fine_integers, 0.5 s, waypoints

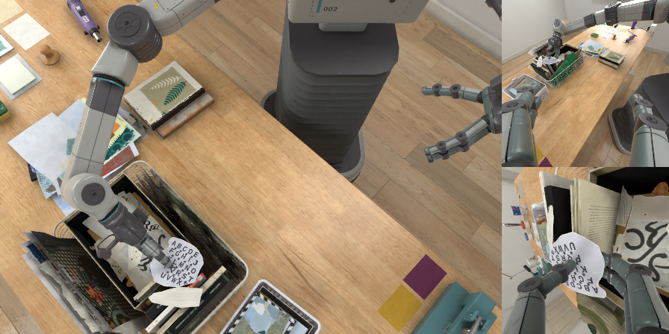R 709 -477 912, 44 55 -71, -45 -55 -71, 27, tips 0 -23 146, 12 22 147, -12 22 147. L 501 67 1191, -8 -84 -54, -98 16 -10, 126, tips 0 75 145, 12 -74 147, -12 -74 147. Camera 885 -278 1847, -40 0 -92, 0 100 0
70869,-47686,91218,-22413,7925,-3223,2726,0,-2261,14553,1151,2172,14656,-1152,2179,14654,50054,6678,119102,14333,-17899,8937,12610,0,7515,14544,1151,-7410,14652,-1152,-7410,14652

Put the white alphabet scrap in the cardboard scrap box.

70507,-48160,92089,-22270,8105,-2866,984,0,-1311,14551,1151,1254,14659,-1152,1262,14657,50010,6667,119114,14326,-17899,8952,12610,0,7515,14544,1152,-7410,14652,-1151,-7410,14652
